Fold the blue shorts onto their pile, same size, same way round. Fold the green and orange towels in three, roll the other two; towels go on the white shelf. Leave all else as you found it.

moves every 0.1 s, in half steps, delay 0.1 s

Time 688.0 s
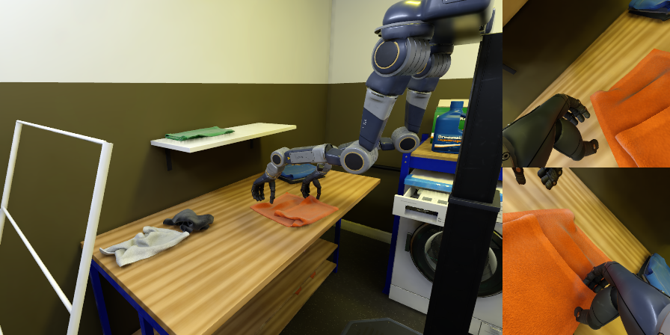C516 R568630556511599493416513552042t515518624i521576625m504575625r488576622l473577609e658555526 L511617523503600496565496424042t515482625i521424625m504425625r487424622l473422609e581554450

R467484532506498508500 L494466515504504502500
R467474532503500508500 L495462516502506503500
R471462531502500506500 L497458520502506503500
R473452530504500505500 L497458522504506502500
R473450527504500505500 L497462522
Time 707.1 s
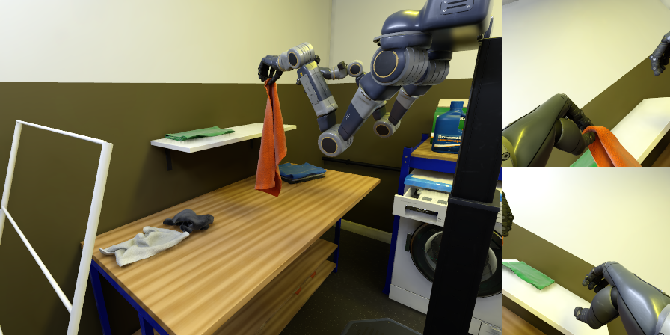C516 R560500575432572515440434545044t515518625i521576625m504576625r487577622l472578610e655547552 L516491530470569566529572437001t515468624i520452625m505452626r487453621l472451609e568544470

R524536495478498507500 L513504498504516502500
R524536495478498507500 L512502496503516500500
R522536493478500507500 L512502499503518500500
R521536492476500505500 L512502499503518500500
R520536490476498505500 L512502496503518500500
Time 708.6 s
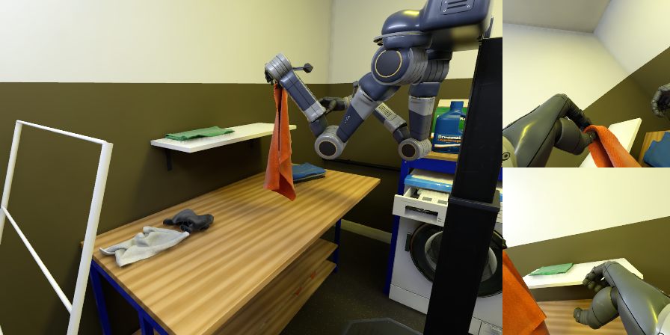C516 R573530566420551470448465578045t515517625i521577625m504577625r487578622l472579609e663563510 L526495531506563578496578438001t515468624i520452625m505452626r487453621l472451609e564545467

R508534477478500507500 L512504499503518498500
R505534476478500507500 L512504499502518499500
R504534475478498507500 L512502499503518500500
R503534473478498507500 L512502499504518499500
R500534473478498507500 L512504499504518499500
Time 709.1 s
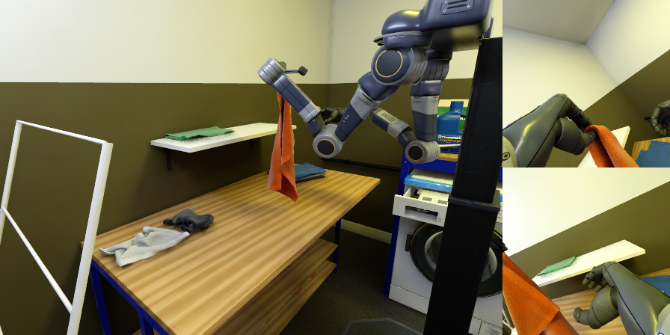C516 R575540559417538459449480584045t515517625i521577625m504577625r487578622l472579609e662563496 L530496531520560577486580441001t516468624i520452625m505452626r487453621l472451609e562544468

R499534471478498507500 L512504499503516500500
R499534471476498505500 L512502499502516499500
R499530471478498507500e491492462 L512502499502516499500
R497528472479500505500 L510502497503516500500
R498522477485500504500 L508502497503512500500
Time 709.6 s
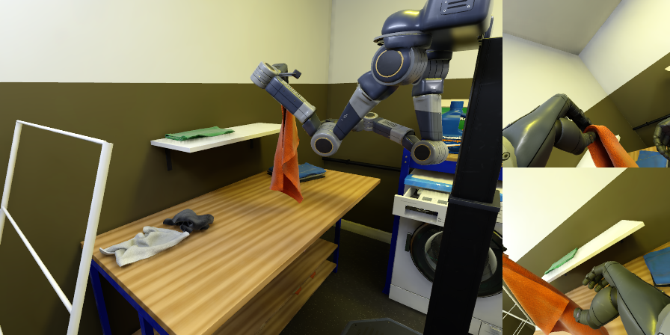C516 R574549552416522451449495586045t515517625i521577625m504577625r487578622l472579609e661560484 L533497532532558575478581446001t516468624i520452625m505452626r487453621l472451609e560542468

R499516481490498503500 L506502498502508499500
R500508490494500502500
hold
hold
hold
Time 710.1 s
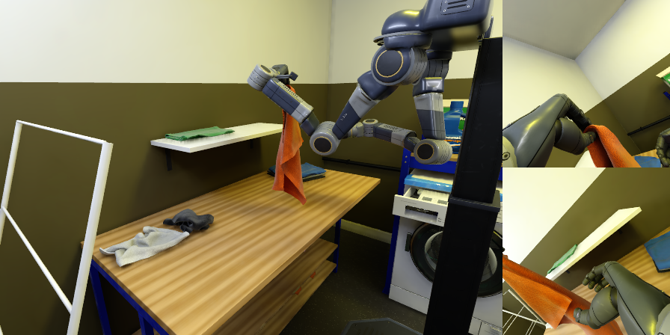C516 R573551549415517450449501586045t515517625i521577625m504577625r487578622l472579609e660559482 L534498531536557574475582448001t516468624i520452625m505452626r487453621l472451609e560542469

hold
hold
L504498499
hold
hold
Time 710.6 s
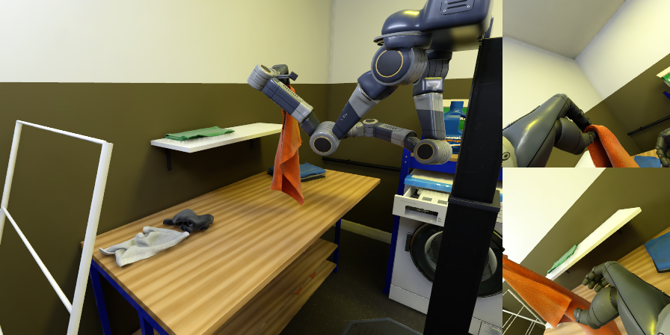C516 R573551549415518450449501586045t515517625i521577625m504577625r487578622l472579609e660559482 L534498532536557574475582448001t516468624i520452625m505452626r487453621l472451609e560542469

hold
hold
hold
hold
hold
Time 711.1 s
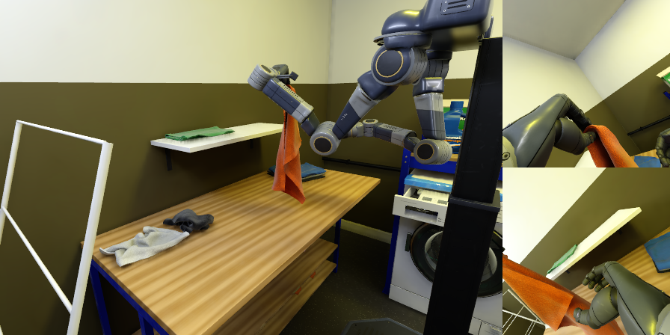C516 R573551549415518450449500586045t515517625i521577625m504577625r487578622l472579609e660559482 L534498532536557574475582448001t516468624i520452625m505452626r487453621l472451609e560542469

hold
hold
hold
hold
hold
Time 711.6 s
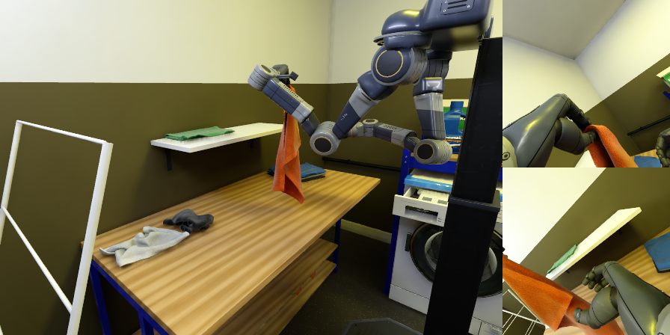C516 R573551549415518450449500586045t515517625i521577625m504577625r487578622l472579609e660559482 L534498532536557574475582448001t516468624i520452625m505452626r487453621l472451609e560542469

hold
hold
hold
hold
hold
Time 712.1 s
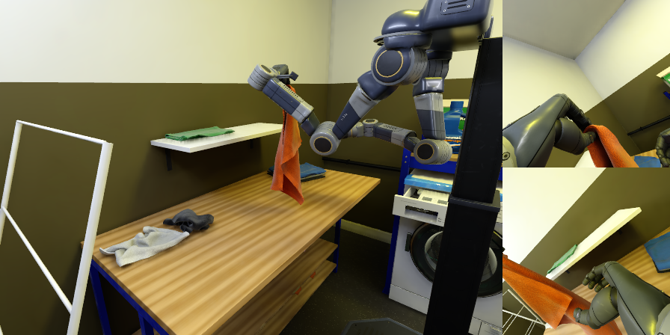C516 R573551549415518450449501586045t515517625i521577625m504577625r487578622l472579609e660559482 L534498532536557574475582448001t516468624i520452625m505452626r487453621l472451609e560542469

hold
hold
hold
hold
hold
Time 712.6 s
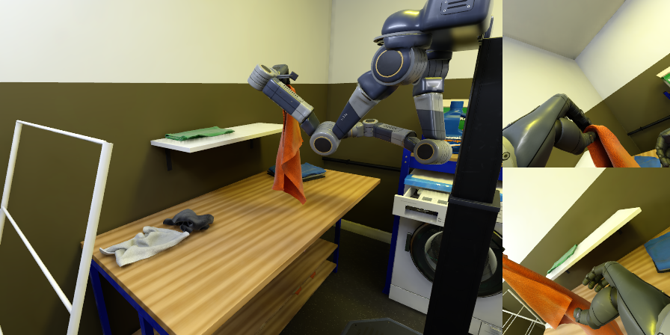C516 R573551549415518450449501586045t515517625i521577625m504577625r487578622l472579609e660559482 L534498532536557574475582448001t516468624i520452625m505452626r487453621l472451609e560542469

hold
R492500496498496501500t500506500i500495500m500496500r500495500l500494500
R480500493500492503500
R470500490498490504500t500505500i500495500m500496500r500495500
R465500486496490505500t500503499i500498500m499500500r500497500
R460502480496488505500t501512498i500494499m500497500
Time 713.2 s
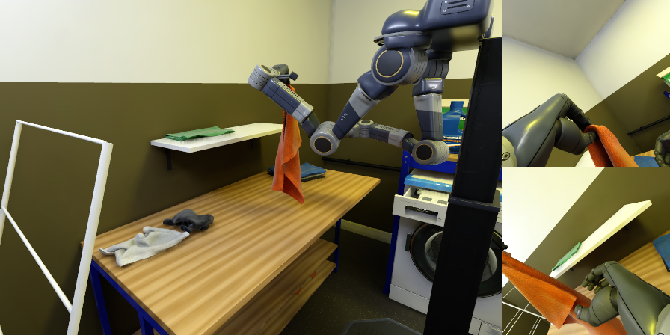C516 R566552547419514444443500582034t515523624i521571625m504573625r487572622l472573609e662561488 L534498532536557574475582448001t516468624i520452625m505452626r487453621l472451609e560542469

R459502475496486505500t500503499i500498499m500499500
R463502470496490505500t500510498i500494499m500496500
R465500466t499494501i500503501m500499500
R469500465
R473500467
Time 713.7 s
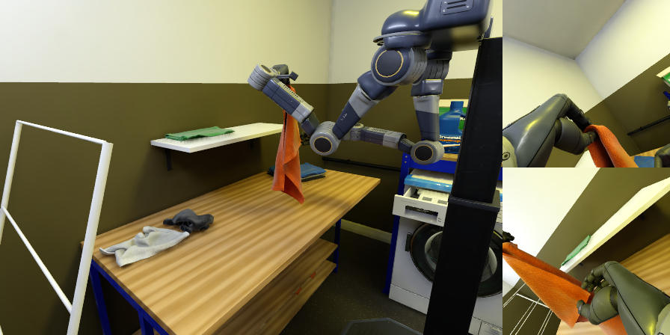C516 R556552539423510437437500578029t515526624i521569625m504570625r487571622l472573609e664562493 L534498532536557574475582448001t516468624i520452625m505452626r487453621l472451609e560542469

R480500473
R487500480
R495498486
R501498494
hold
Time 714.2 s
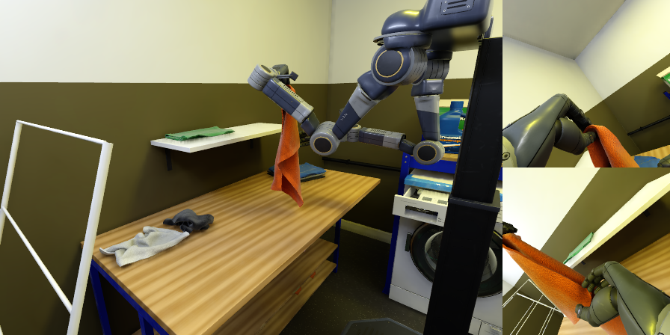C516 R552552534422510438437500578032t515523624i521570626m504570625r487571622l472573609e665562493 L534498532536557574475582448001t516468624i520452625m505452626r487453621l472451609e560542469

hold
hold
hold
hold
hold
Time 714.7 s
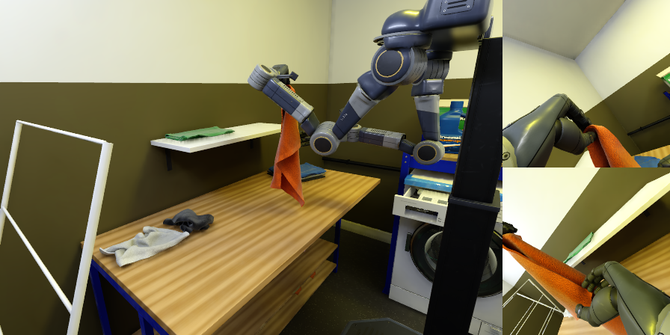C516 R552552534422510438437500578032t515523624i521571626m504570625r487571622l472573609e665562493 L534498532536557574475582448001t516468624i520452625m505452626r487453621l472451609e560542469

hold
hold
hold
hold
hold
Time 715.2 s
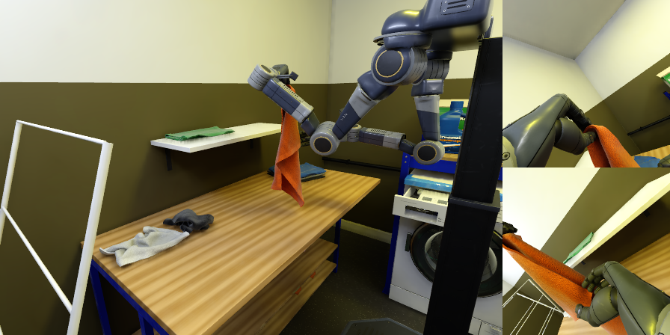C516 R552552534422510438437500578032t515523624i521571626m504570625r487571622l472573609e665562493 L534498532536557574475582448001t516468624i520452625m505452626r487453621l472451609e560542469

hold
hold
hold
hold
hold
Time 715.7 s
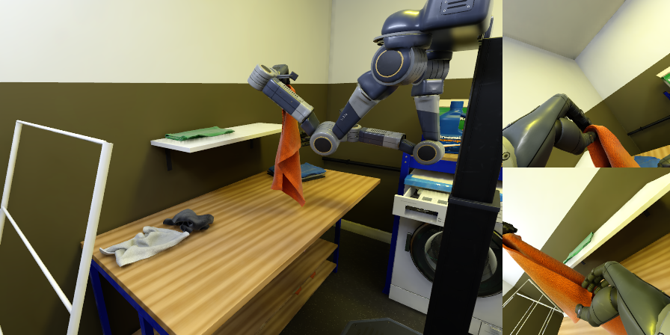C516 R552552534422510438437500578032t515523624i521571626m504570625r487571622l472573609e665562493 L534498532536557574475582448001t516468624i520452625m505452626r487453621l472451609e560542469

hold
hold
hold
hold
hold
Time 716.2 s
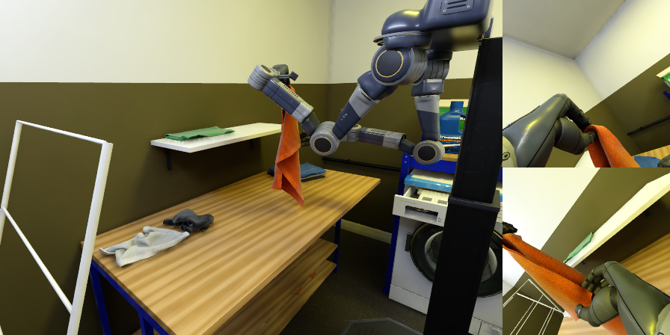C516 R552552534422510438437500578032t515523624i521571626m504570625r487571622l472573609e665562493 L534498532536557574475582448001t516468624i520452625m505452626r487453621l472451609e560542469

hold
hold
hold
hold
hold
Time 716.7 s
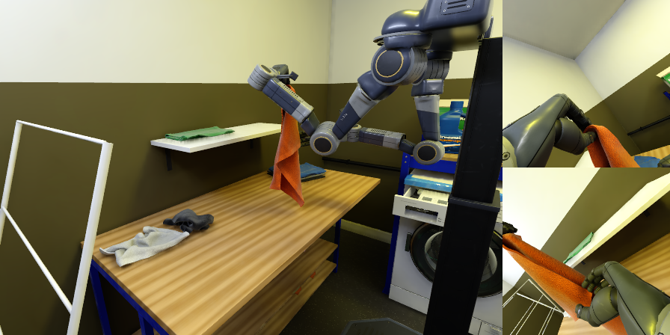C516 R552552534422510438437500578032t515523624i521571626m504570625r487571622l472573609e665562493 L534498532536557574475582448001t516468624i520452625m505452626r487453621l472451609e560542469

hold
hold
hold
hold
hold
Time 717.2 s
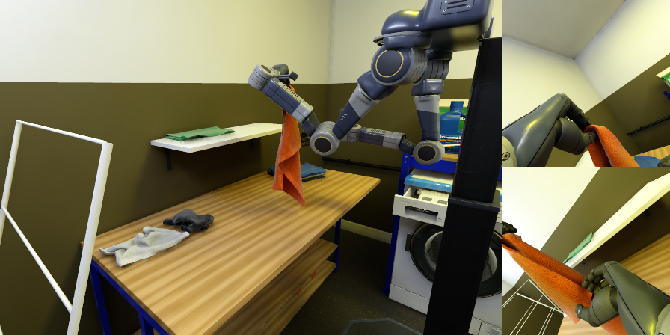C516 R552552534422510438437500578032t515523624i521571626m504570625r487571622l472573609e665562493 L534498532536557574475582448001t516468624i520452625m505452626r487453621l472451609e560542469

hold
hold
hold
hold
hold
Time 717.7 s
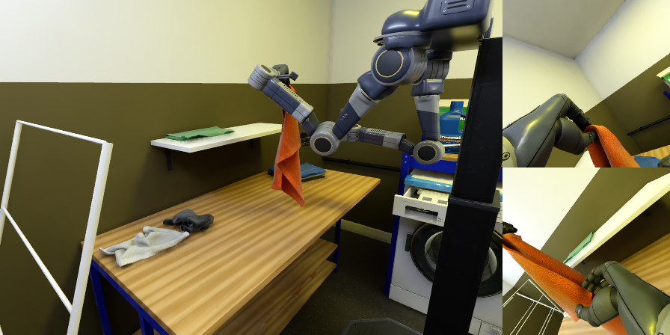C516 R552552534422510438437500578032t515523624i521571626m504570625r487571622l472573609e665562493 L534498532536557574475582448001t516468624i520452625m505452626r487453621l472451609e560542469

hold
hold
hold
hold
hold
hold
